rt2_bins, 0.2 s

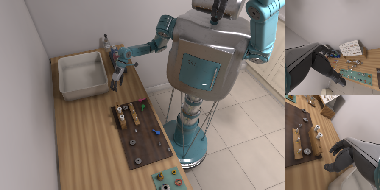R 254 -453 157, 7 -3 -100, 100 -5 7, 45, tips 15 17 125, 24 76 126, 7 77 125. L 414 60 867, 19 0 -98, -98 0 -19, 96, tips 15 12 123, 21 -106 124, 4 -106 125. Base. Camera 1007 134 1133, -59 -31 -75, -47 88 0

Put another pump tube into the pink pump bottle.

0 162 153 127 130 129 154 137 128 128 128 128 128 128 128 128 128 128 128 128 128 128 128 0 128 128 128 128 128 128 128 128 128 128 128 128
